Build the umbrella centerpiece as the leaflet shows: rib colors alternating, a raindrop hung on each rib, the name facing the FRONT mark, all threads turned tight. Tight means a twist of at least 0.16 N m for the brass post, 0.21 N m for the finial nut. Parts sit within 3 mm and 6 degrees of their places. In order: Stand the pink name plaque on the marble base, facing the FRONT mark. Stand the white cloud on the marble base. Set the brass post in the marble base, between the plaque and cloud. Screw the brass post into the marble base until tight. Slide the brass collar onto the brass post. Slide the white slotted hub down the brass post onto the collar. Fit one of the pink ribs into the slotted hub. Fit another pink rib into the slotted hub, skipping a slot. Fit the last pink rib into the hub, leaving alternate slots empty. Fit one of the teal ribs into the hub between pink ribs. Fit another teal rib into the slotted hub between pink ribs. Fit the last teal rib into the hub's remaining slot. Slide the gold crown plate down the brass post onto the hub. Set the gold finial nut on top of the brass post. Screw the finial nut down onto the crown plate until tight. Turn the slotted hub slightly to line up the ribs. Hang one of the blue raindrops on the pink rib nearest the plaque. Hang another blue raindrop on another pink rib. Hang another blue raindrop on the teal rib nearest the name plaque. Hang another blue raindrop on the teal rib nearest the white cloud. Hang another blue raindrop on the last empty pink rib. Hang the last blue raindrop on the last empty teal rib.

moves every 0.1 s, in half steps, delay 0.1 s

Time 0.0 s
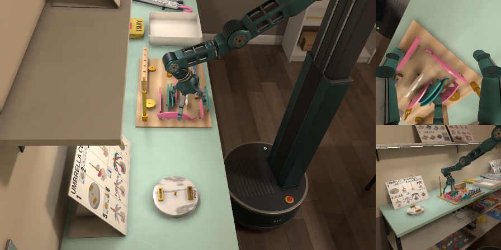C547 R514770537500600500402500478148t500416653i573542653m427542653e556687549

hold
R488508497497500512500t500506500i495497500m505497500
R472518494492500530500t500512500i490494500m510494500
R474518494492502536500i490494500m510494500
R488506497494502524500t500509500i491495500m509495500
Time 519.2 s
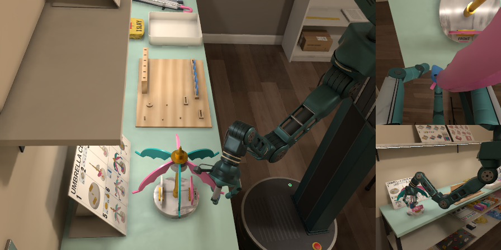C547 R542758416496600492547509588041t500470652i525514653m475514653e592749462

hold
hold
Ri497499501m503499501
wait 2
Ri497499500m503499500
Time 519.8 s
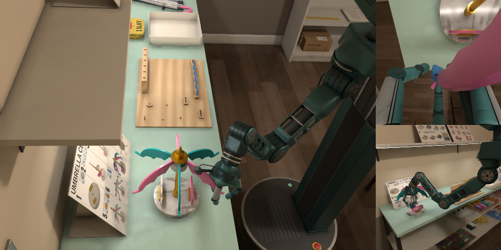C547 R542758416496600492547509588039t500470652i524514653m476514653e592749462

Ri497499500m503499500
hold
Ri497499500m503499500
hold
Ri497499500m503499500
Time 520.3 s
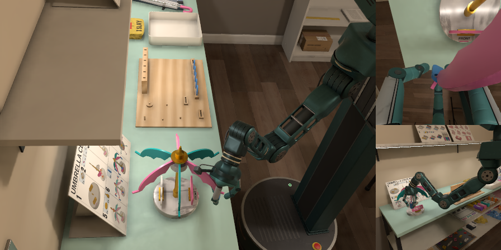C547 R542758416496600492547509588033t500470652i520511653m481511654e592749462

Ri497499500m503499500
hold
Ri497499500m503499500
hold
Ri497499500m503499500
hold
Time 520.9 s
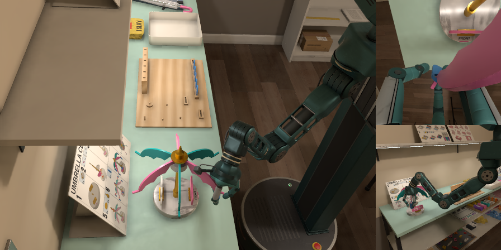C547 R542758416496600492547509588027t500470652i516509654m484509654e592749462

Ri497499500m503499500
hold
Ri497499500m503499500
Rm503498500
Ri497498500
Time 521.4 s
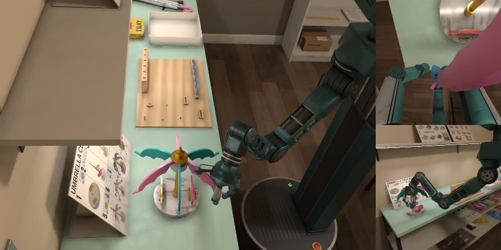C547 R542758416496600492547509588023t500470652i513508654m487508654e592749462

Rm504498499
Ri497498499m504498499
Ri496498499
Ri496498499m503498499
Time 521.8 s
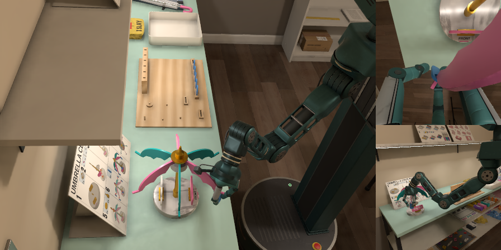C547 R542758416496600492547509588019t500470652i511506654m490506653e592749462

Ri496498499m505497498
Ri495497498
Ri494497497m506497497
hold
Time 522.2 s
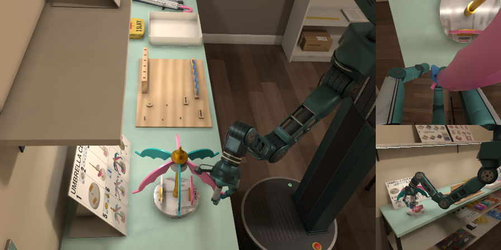C547 R542758416496600492547509588017t500470652i510506654m491505653e592749462

hold
hold
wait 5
R500498500
R502496500
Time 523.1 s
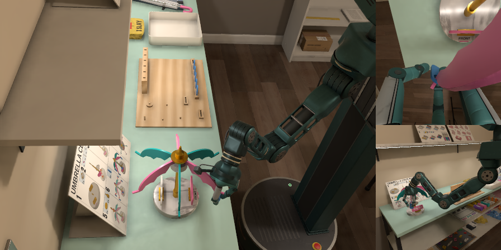C547 R542758416496600492547509588017t500470652i509505654m492505653e592749462

R504494498
R506494496
R506496496
R506498498
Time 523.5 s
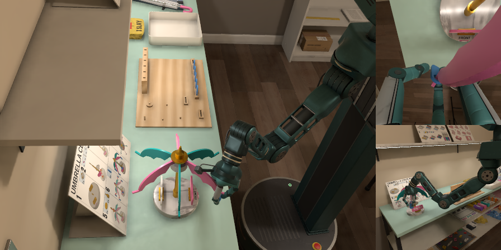C547 R543757415496600492547509588017t500470652i509505654m492505653e592748461

hold
hold
R500500500
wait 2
R500498500504496498500
R498498500506494498500
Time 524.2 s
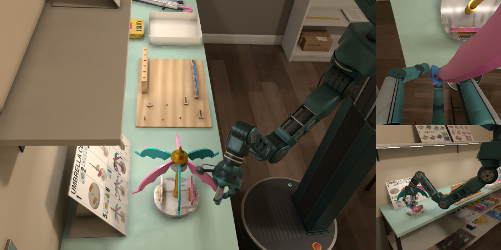C547 R543757415496600492547509588017t500470652i509505654m492505653e592748461

hold
hold
R498500502500498500500
hold
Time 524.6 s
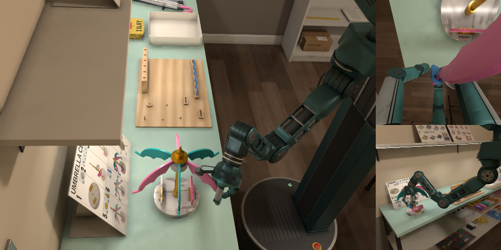C547 R543757415497600495545506589017t500470652i509505654m492505653e592747460

R498502502
R498504502
hold
R500502500
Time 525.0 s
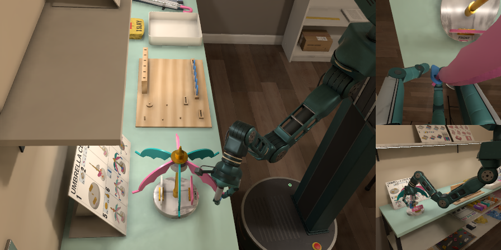C547 R543757416497600495544506590017t500470652i509505654m492505653e591747461

hold
hold
Ri503501500m497501500
hold
hold
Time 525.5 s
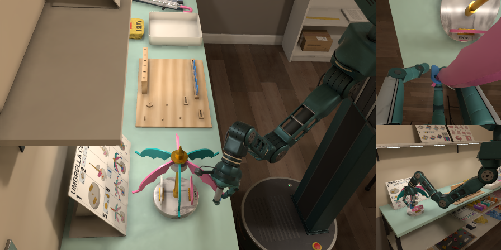C547 R543758416497600495544506589018t500470652i510506654m490506653e592747461

Ri503501500m497501500
hold
Ri503501500m497501500
Ri503501500m497501500
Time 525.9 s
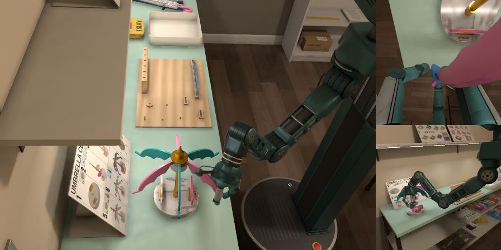C547 R543758416497600495544506589022t500470652i513507654m488507653e592747461

hold
Ri503501500m497501500
hold
Ri503501500m497501500
hold
Rt500504500i506503499m493504499
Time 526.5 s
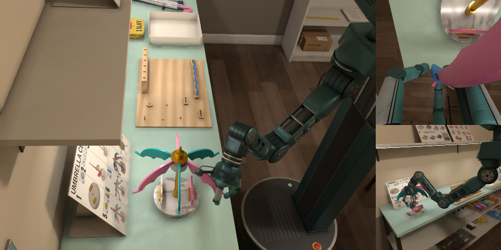C547 R543758416497600495544506589028t500470652i517510653m484509653e592747461

Rt500501500i508505499m491505499
hold
Rt500498500
R500498500
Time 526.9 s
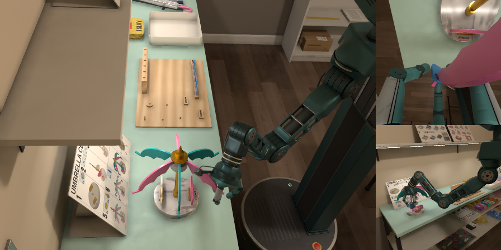C547 R543758416497600495544506589039t500472652i524514652m476514652e592747461

R500490500
R500476500
R500456500
R500444500
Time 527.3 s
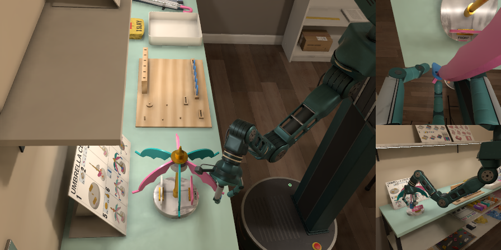C547 R543754416497600495544506589042t500471652i525515653m475515652e591746460

R500448500
R500464500
R500484500
R500494500
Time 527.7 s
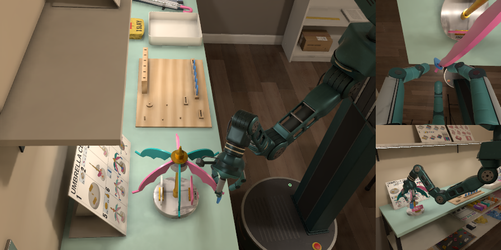C547 R543745415496600495544506589042t500471652i525515653m475515652e588740458

hold
hold
R500498500
R500492500e500492500
R500482500e500482500
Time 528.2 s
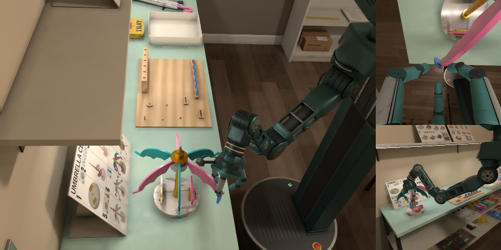C547 R543745415497600495544506589042t500471652i525515653m475515652e587739458

R500472500e502470500
R500462500e502462500
R500454502e500454500
R500446502e498450498
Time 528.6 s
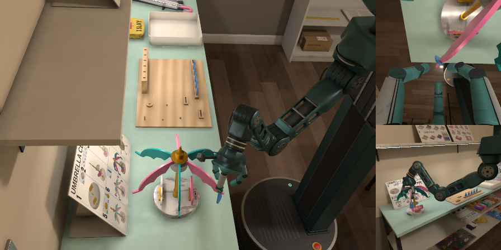C547 R543738415497600495544506589042t500471652i525515653m475515652e587734458

R500444500e496448498
R500450500e498452498
R500456500e500456500
R500458500e500456500
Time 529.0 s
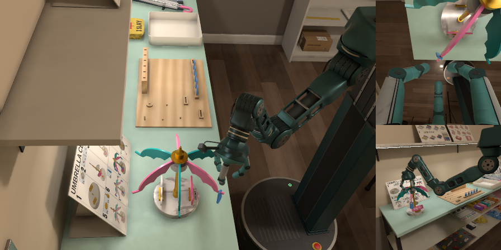C547 R543728416497600495544506589042t500471652i525515653m475515652e587724458

R500456500e500456500
R500458500e500456500
R500456500e500456500
R500458500e500456500
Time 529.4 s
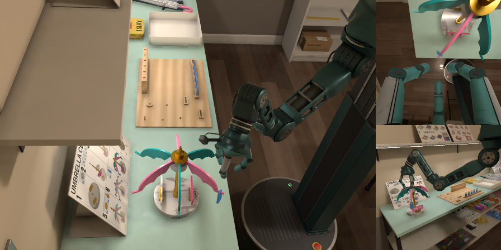C547 R543719415497600495544506589042t500471652i525515653m475515652e587715458

R500454500e500456500
R500456500e500456500
R500456500e500456500
R500456500e500456500
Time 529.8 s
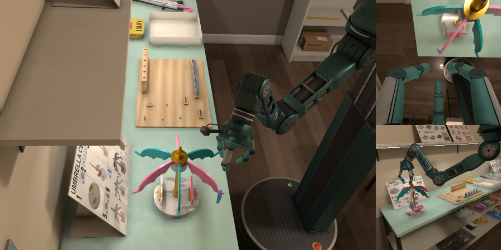C547 R543710415497600495544506589042t500471652i525515653m475515652e587705458

R500456500e500456500
R500456500e500456500
R500456500e500456500
R500456500e500456500
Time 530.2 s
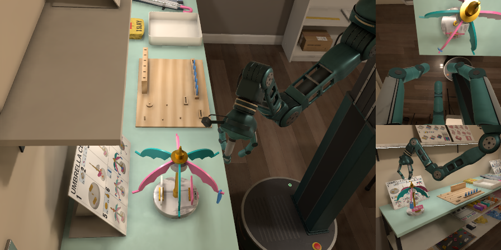C547 R543701415497600495544506589042t500471652i525515653m475515652e587696458

R500456500e500456500
R500456500e500458500
R500458500e500460500
R500462502e500462500
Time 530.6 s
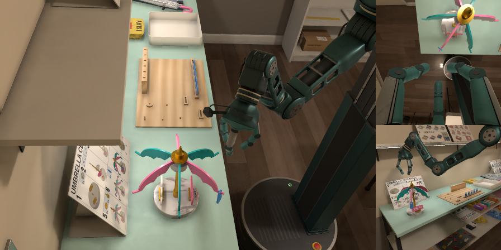C547 R543692415497600495544506589042t500471652i525515653m475515652e587687458

R500462502e500462500
R500464500e502462500
R500470500e504466502
R502482500e504478502
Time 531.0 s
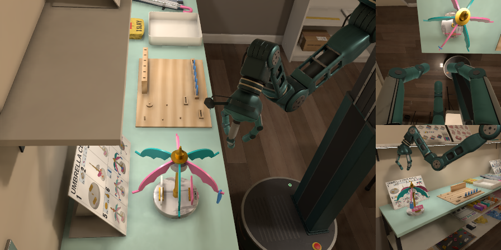C547 R543684415497600495544506589042t500471652i525515653m475515652e587680458

hold
hold
hold
hold
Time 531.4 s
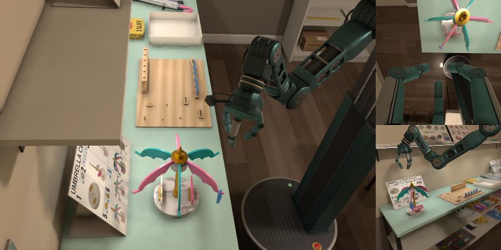C547 R543683416497600495544506589042t500471652i525515653m475515652e587677458

hold
R496502508502496508500
R494506520504490520500
R487518540509480540500
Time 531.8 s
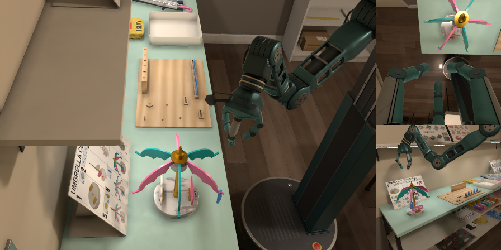C547 R542683416493600496542507590042t500471652i525515653m475515652e588677458

R481528560515472556500
R476536578527464565500
R476540588539460565500
R476544594551458561500
